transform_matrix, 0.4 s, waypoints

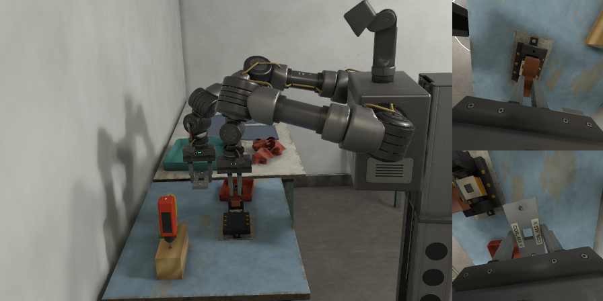R 630 -79 133, 0 0 -100, 99 16 0, 53. L 494 11 129, 0 0 -100, 99 16 0, 15. Base. Camera 258 1355 749, 18 -93 -33, -98 -17 -5
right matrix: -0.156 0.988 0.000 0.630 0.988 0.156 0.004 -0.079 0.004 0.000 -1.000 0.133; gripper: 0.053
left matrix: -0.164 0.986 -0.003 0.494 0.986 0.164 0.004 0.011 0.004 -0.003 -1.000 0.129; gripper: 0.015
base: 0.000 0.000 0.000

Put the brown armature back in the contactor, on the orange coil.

right matrix: -0.162 0.987 -0.001 0.630 0.987 0.162 -0.003 -0.079 -0.003 -0.002 -1.000 0.133; gripper: 0.043
left matrix: -0.158 0.987 0.002 0.494 0.987 0.158 0.007 0.011 0.007 0.003 -1.000 0.120; gripper: 0.000
